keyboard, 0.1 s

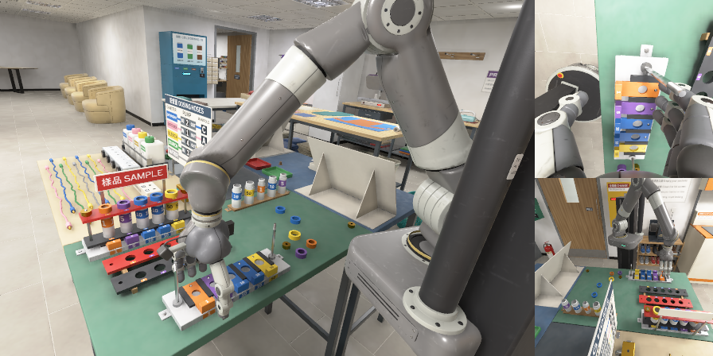R -103 472 497, -2 100 3, -66 -3 75, 117, tips 0 -74 177, 30 66 178, 0 66 178, -30 67 178. Base. Camera 1347, 3 37 93, 100 -8 0

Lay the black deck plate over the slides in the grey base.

> a3 r3 w4 x17 thumb 0 2 0 index 0 -4 0 middle 0 -4 0 ring 0 -4 0
